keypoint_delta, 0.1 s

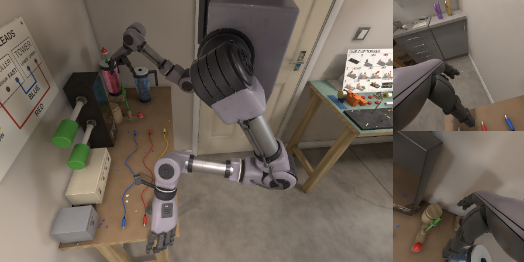R -361 525 965, 2 100 1, -99 2 11, 96, tips 15 -12 123, 26 105 125, 5 106 125, -11 40 66, -27 38 59. L -125 668 246, -38 92 4, -25 -14 96, 96, tips 15 12 123, 26 -105 124, 5 -106 125, -16 -106 122, -40 -102 103. Base. Camera 813, 2 70 72, 100 -3 0

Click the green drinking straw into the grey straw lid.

R496510483497501489496499481t500500500i500500500m500500500r500500500l500500500 L500500500500500500500500500 B500500500
